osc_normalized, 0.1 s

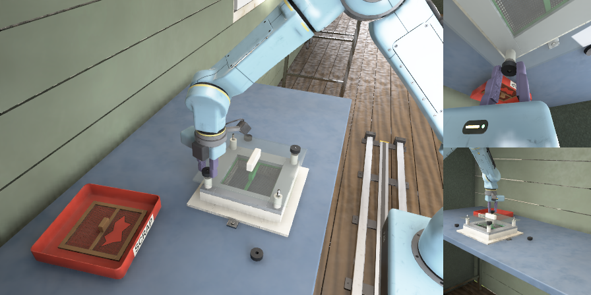R 583 14 99, 0 0 -100, -95 32 1, 25. Base. Camera 337 546 585, 31 -75 -58, -92 -38 0

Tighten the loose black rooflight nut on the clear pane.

[0.011, 0.012, 0.000, -0.007, 0.001, -0.347, 0.99, 0.000, 0.000, 0.000]
